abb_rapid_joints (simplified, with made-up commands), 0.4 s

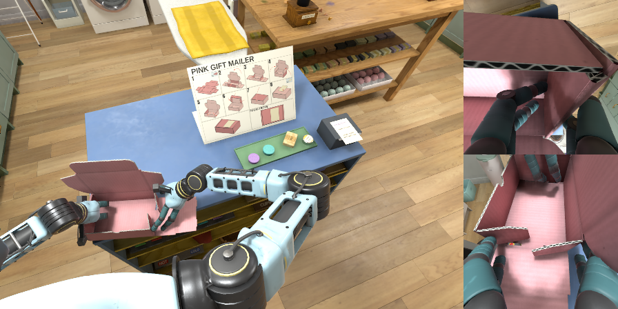R joints 56 59 -90 112 96 -34 40, 395 -78 832, 7 70 -71, 100 -10 0, 112, tips 17 -73 127, 19 66 131, -19 64 132, -19 -67 131. L joints 34 41 -64 119 26 -82 -31, 442 116 824, 42 -5 -91, 14 99 1, 4, tips 23 24 131, 19 3 124, -19 -11 131, -19 22 136. Torso joints 710. Base. Camera 26 -212 1627, 53 -17 -83, -27 -96 2
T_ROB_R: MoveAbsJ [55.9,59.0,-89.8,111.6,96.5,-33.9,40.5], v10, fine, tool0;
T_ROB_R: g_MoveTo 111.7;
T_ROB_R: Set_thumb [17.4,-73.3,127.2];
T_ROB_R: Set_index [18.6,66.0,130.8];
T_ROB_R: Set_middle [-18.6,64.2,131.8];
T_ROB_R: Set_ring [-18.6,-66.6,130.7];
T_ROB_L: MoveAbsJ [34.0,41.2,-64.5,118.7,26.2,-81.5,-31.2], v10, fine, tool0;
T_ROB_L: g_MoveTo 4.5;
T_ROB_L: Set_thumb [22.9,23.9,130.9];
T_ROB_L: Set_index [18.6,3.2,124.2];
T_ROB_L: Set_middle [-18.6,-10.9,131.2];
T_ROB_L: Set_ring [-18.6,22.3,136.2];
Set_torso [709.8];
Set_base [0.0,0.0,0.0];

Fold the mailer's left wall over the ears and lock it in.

T_ROB_R: MoveAbsJ [55.8,60.5,-89.6,112.5,96.4,-33.8,40.5], v20, fine, tool0;
T_ROB_R: Set_thumb [18.4,-95.0,112.5];
T_ROB_R: Set_index [18.6,95.5,111.4];
T_ROB_R: Set_middle [-18.6,94.0,112.9];
T_ROB_R: Set_ring [-18.6,-94.8,112.8];
T_ROB_L: MoveAbsJ [33.7,41.1,-64.5,118.6,26.4,-81.1,-30.9], v10, fine, tool0;
T_ROB_L: g_MoveTo 0.0;
T_ROB_L: Set_thumb [24.0,12.1,127.9];
T_ROB_L: Set_index [18.6,10.5,119.3];
T_ROB_L: Set_middle [-18.6,-11.0,131.1];
T_ROB_L: Set_ring [-18.6,17.3,133.8];
Set_base [0.0,-0.1,0.0];
